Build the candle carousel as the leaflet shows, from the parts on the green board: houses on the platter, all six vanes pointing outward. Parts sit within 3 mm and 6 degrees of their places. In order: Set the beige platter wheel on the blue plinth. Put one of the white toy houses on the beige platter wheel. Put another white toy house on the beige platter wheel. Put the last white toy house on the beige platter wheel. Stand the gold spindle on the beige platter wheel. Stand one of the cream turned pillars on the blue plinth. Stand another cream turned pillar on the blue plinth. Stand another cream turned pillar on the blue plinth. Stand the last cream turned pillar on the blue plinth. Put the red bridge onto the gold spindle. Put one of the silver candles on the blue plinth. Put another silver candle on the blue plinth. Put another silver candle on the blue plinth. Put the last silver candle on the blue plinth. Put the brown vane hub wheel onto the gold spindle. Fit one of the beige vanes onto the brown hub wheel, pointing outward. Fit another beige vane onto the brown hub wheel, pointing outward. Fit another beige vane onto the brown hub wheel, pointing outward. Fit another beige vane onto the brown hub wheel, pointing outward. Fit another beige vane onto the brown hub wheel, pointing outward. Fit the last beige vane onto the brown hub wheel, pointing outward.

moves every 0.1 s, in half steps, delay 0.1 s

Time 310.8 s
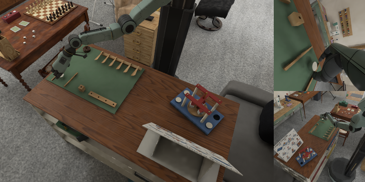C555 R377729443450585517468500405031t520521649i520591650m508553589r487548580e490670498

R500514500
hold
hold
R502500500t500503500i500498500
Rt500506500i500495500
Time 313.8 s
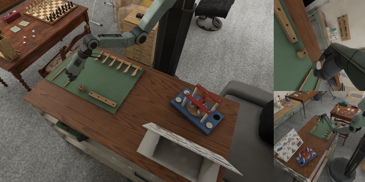C555 R406716427449585516469499405018t520531649i520583650m508554578r487550570e512689493

R623458433
R625458433502498498500
R627460433
R627458435500498498500
R627460435500496498500
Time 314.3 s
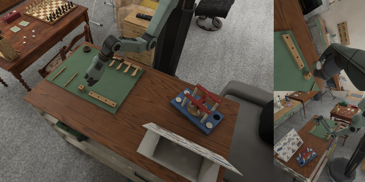C555 R443703407449584515471499404018t520531649i520583650m508554578r487550570e527695485

R629462435502496498500
R629464437502496500500
R631466437
R631466437502498498500
R631466439500496498500
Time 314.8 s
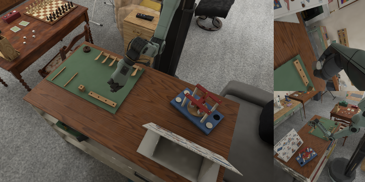C555 R478693391448584513474500403018t520531649i520583650m508554578r487550570e541694475

R631468441500496498500
R633472441500496498500
R633472441500496500500
R633476445502496500500
R635478447500496498500
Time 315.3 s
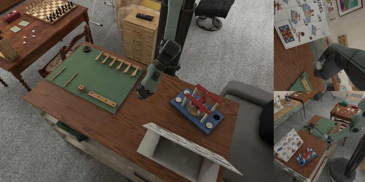C555 R515684375448585512478500403018t520531649i520583650m508554578r487550570e558689463

R635480447500496498500
R635484449500496500500
R636488451500496500500
R638492455
R640494457498496498500
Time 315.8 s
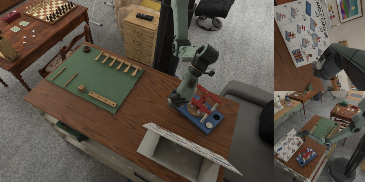C555 R552680361448585511481501402018t520531649i520583650m508554578r487550570e577679454

R640500461
R640510465498496500500
R640518469500496500500
R638530479
R634544489498496498500
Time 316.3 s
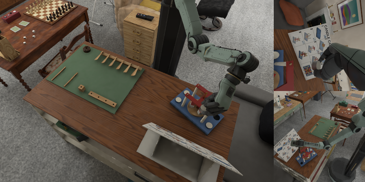C555 R591681351447584510483501401018t520531649i520583650m508554578r487550570e597666449

R624566503
R610584519
R588602535
R562614549498498498500
R534608550
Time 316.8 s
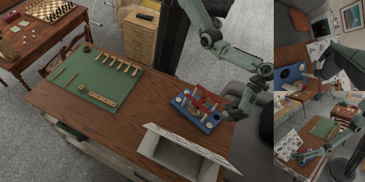C555 R623700353447585509484501401018t520531649i520583650m508554578r487550570e613662453

R512586544500498498500
R500564532
R496550522
R496536512
R498526506
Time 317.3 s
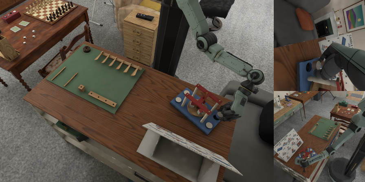C555 R627723364448585508485500401018t520531649i520583650m508554578r487550570e612675463

R500514500
R500506500
hold
hold
hold
hold
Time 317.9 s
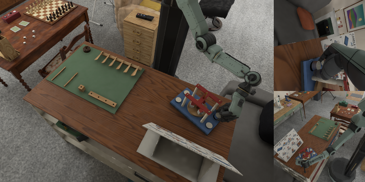C555 R627726364448585508485501401018t520531649i520583650m508554578r487550570e612676463

R500502502
R498504504500500498500
R498504504500500496500
R498504502
hold
R500502500
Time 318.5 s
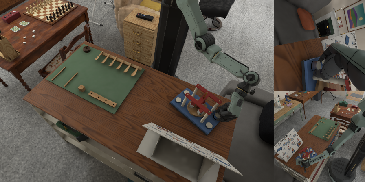C555 R627728365450586508486501401018t520531649i520583650m508554578r487550570e611677464

R500506500
R500510500
R500510502
R500508502
hold
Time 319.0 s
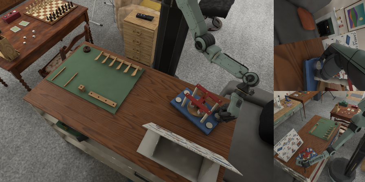C555 R627730365450586508485501401018t520531649i520583650m508554578r487550570e611677464

hold
Rt501505499i501494499
Rt500502500i500498500
Rt500499500i500501500
hold
Rt500499500i500501500
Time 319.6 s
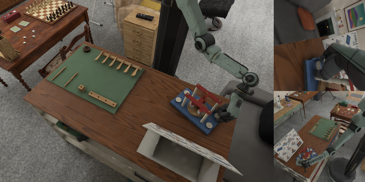C555 R627730365450586508485501401020t520530649i520584650m508554578r487550570e611678464

Rt500499500i500501500
Rt500497500i500503500
Rt500494500i500506500m500499503r500499503
Rt500495499m500499507r500499506
Rt500498499i500504499m500499509r500499507
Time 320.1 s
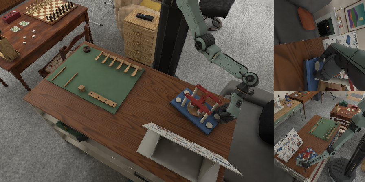C555 R627730365450586508485501401026t519525649i520588650m508553579r487550571e611678464

Rr500499506
Ri500500499m499500505
R500500500i500497500r500500502
Rr500500501
Rm500500501r500500501
hold
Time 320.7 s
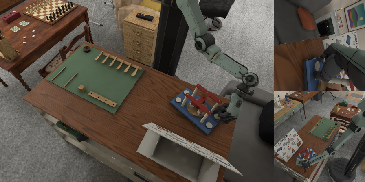C555 R627730365450586508485501401027t519525648i520589650m508552589r487548579e611677464

R500492500e500496502
R500482500e500484502
R500470500e500470500
R500458500e500464500
R500454500e500464502
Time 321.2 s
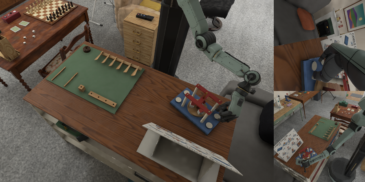C555 R627725365450586508486501401027t519525648i520588650m508552589r487548579e611674464

R500458500e498464502
R498462500e498464502
R498464500e498464502
R500464500e500464502
R500464500e500464500
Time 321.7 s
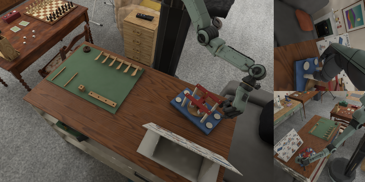C555 R627714365450586508486501401027t519525648i520588650m508552589r487548579e611664464

R500464500e500464502
R500466500e500464502
R500466500e500464502
R500464500e500464502
R500464500e500464502
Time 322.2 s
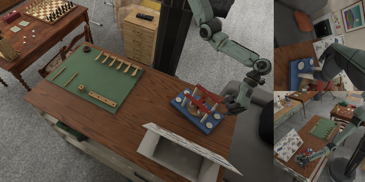C555 R627704365450586508486501401027t519525648i520588650m508552589r487548579e611654464

R500466502e500464502
R500464500e498462502
R500462500e500462502
R500462500e500462500
R500468500e498464502
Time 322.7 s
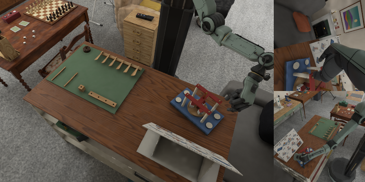C555 R627694365450586508486501401027t519525648i520588650m508552589r487548579e611644464

R500478500e498466502
R498490500e498480502
hold
hold
hold
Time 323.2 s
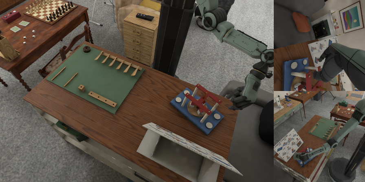C555 R627690365450586508486501401027t519525648i520588650m508552589r487548579e611637464

hold
R490486510
R478472518t500504500i500496500
R462468528500500498500
R450466536500502498500
R440468541500502498500t500503500i500497500
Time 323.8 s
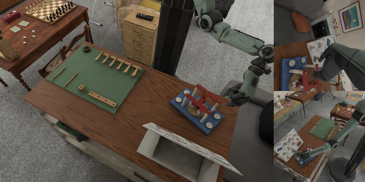C555 R623685368450586508486500401023t520527648i520586650m508552589r487548579e607644468

R434468545500502498500t500503500i500497500
R425472551500502498500i500497500
R417474557500504498500t500499500i499500500
R409478559502504496500t500504499i500496499m500500498r500500498
R405484561502504496500t500501500i500498500m500500501r500500501
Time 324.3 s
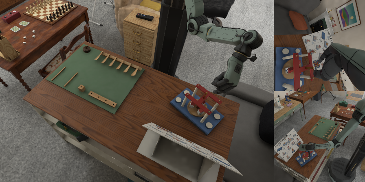C555 R604677382454588507484499401018t520530648i520583650m508552589r487548579e595657479

R405490561502504496500i500499500m500500501r500500501
R405496561500504496500t500503500i500496500m500500498r500500498
R405500559500504496500t500500501i500499501m500501500r499500500
R405504561502504496500t500502500i500498500r499500500
R405506561502504496500t500498500i500501500r500500502
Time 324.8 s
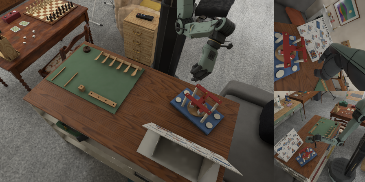C555 R578675398459591507482500402013t520533648i520580650m508552587r487548578e581668493

R405510561500504496500m500500501
R407512559500504496500
R407514559500504496500
R407516559500504496500
R407518559498504496500
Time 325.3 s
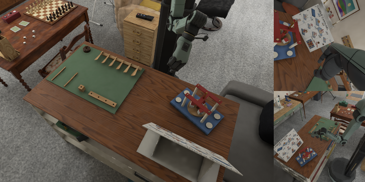C555 R552678414464593508479500402016t520531648i520580650m508553589r487548580e570674509

R409520559498504494500
R409522561500504494500
R409522559500504496500
R411522559498504496500
R413522557498504496500
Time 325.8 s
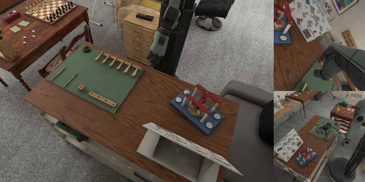C555 R527683431470595508476501403016t520531648i520580650m508553589r487548580e566676525

R413524557498504496500
R415524557500504496500
R415526557500504496500
R413524555498504496500
R413524559498504496500
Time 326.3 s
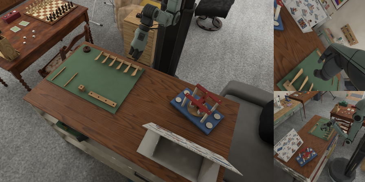C555 R506689445475597507473500404016t520531648i520580650m508553589r487548580e568676531

R411526559498504494500
R411526559498504494500
R411526561500504496500
R411528561500504496500
R411528561498504494500
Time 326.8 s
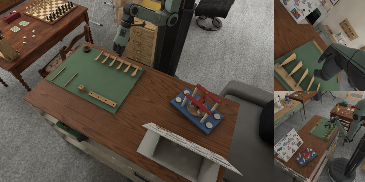C555 R479697463482598505470500405016t520531648i520580650m508553589r487548580e562676528

R411526561498504494500
R411526561500506494500
R411526561500506494500
R411526561498504494500
R413526563498504494500
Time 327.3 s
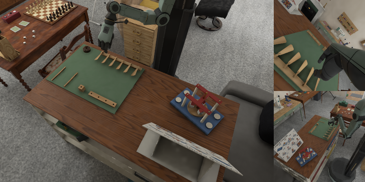C555 R455705479489599504466500406016t520531648i520580650m508553589r487548580e547674527

R413526563498504494500
R413526561498506494500
R411528563496506494500
R415526561498504494500
R421524555498504496500
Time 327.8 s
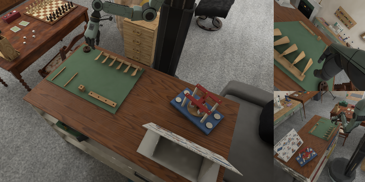C555 R431713497496600501462500407016t520531648i520580650m508553589r487548580e525667530

R429522551498504498500
R438522545500502498500
R448522539
R464520526
R480516514
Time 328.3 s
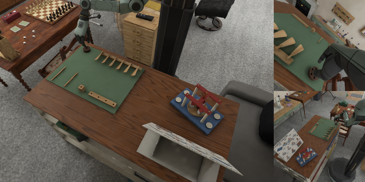C555 R412720510501600500461500408016t520531648i520580650m508553589r487548580e505654536

R492508504
hold
hold
R502500500
R500502500
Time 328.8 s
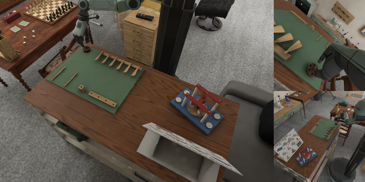C555 R409722512500600500460500408016t520531648i520580650m508553589r487548580e501651536

R500512500
R500522500
R500528500
R500528500
R500520500
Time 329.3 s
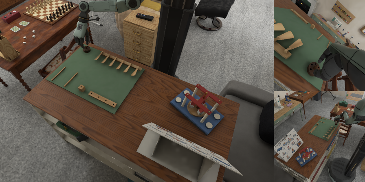C555 R409726512500600500460500408016t520531648i520580650m508553589r487548580e500650536

R500510500
R500504500
hold
hold
Rt500502500i500499500
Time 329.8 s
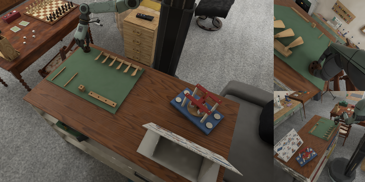C555 R409729512500600500460500408016t520531648i520580650m508553589r487548580e500649537

Rt500504500i500496500
hold
Rt499504500i500496500
Rt500503500i501496500
Rt500503500i501496500
Rt500503500i500496500
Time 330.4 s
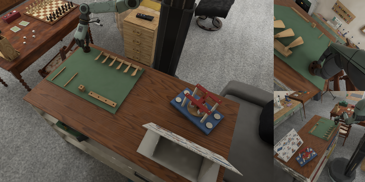C555 R409729512500600500460500408008t519537648i521575650m508553589r487548580e500650537

Rt500503500i500496500
Rt500503500i500496500
Rt500499500i500498500
Rt500502499i500497499r500500499
Rt500507498i501494498m500500496r500500497
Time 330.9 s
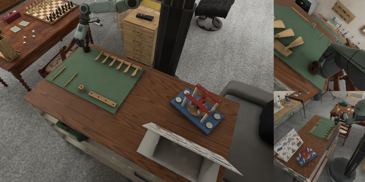C555 R409729512500600500460500408004t519538649i521571650m508553589r487548580e500650537

Rt501509498i501493498r500500496
Rt501509498i501493498m500500496
Rm500500496r500500496
Ri501492498m500500496
Rm500500496r500500497
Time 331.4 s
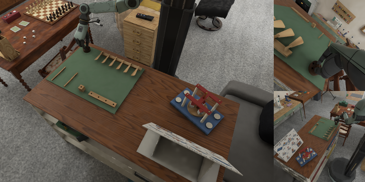C555 R409729512500600500460500408002t519540648i521570650m508553584r487548575e500650537

R502496498m500500496r500501497
R504482498
R510470492m500500497r500501497
R524464480m500500497r500501497
R540462470
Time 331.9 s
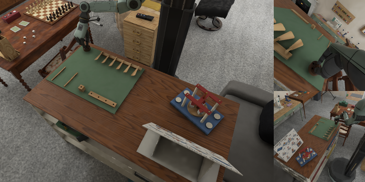C555 R411725511500600500460500408002t519540648i521570650m508553578r487550570e502652536

R552462465m500501498r500501498
R558462461
R564462455
R573460449
R581458445500502498500
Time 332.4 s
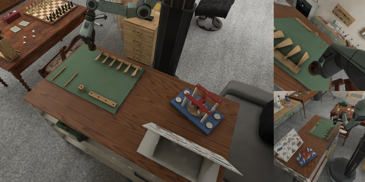C555 R426714500499600500460500408003t519540648i521570650m508554576r487551568e518663532

R585458443
R587460441
R585462441498500498500
R585464439
R587466439
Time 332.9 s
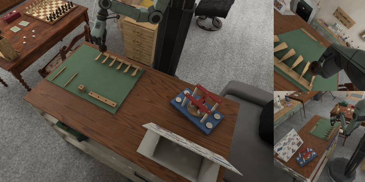C555 R449702485499600500459500409003t519540648i521570650m508554576r487551568e537671528

R587468441
R587468439500502498500
R589468439
R589470439
R587472439
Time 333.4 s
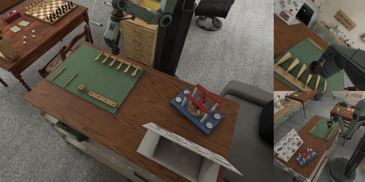C555 R474693468499600501458500409003t519540648i521570650m508554576r487551568e552675526

R587474439498500498500
R587474439
R587476439
R589478439500500498500
R589478439500502498500
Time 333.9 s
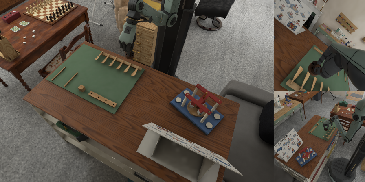C555 R495687453499600500457500410003t519540648i521570650m508554576r487551568e562676527

R587478439
R587480437
R587480437
R589482437498500498500
R589484437498502498500
